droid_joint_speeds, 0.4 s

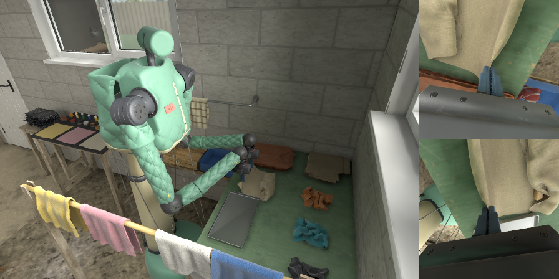R joints 12 3 -58 103 7 -103 -31, 471 189 865, 10 0 -100, 100 0 10, 2. L joints -15 10 7 121 12 -100 -90, 480 354 865, 10 0 -100, -100 0 -10, 2. Torso joints 946. Base. Camera 836 -1029 1974, -37 77 -53, 92 40 -6

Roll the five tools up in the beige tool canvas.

[0.09, -0.02, 0.04, 0.00, 0.02, -0.03, -0.03, 0.97, 0.10, 0.02, -0.02, 0.00, 0.01, -0.03, 0.02, 0.97, 0.000, 0.000, 0.000, 0.000]
